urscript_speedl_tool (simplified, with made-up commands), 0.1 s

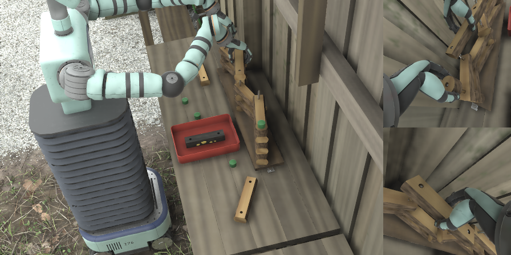R 59 1171 1483, -1 100 1, 100 1 -5, 38, tips 13 13 105, 20 63 105, 6 63 105. L 12 1172 1650, 0 100 0, -92 0 40, 33, tips 13 -12 105, 20 -58 106, 6 -58 105. Base. Camera 1372, -8 72 69, 99 11 0

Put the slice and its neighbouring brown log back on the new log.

right: speedl(in_tool([0.000, 0.000, 0.000, 0.00, 0.00, 0.00]), a=5)
right: rq_move(180)
right: set_thumb([0.000, 0.000, 0.000])
right: set_index([0.000, 0.000, 0.000])
right: set_middle([0.000, 0.000, 0.000])
left: speedl(in_tool([-0.001, 0.002, 0.005, 0.00, 0.00, 0.00]), a=5)
left: rq_move(197)
left: set_thumb([0.000, 0.000, 0.000])
left: set_index([0.000, 0.000, 0.000])
left: set_middle([0.000, 0.000, 0.000])
set_base([0.000, 0.000, 0.00])
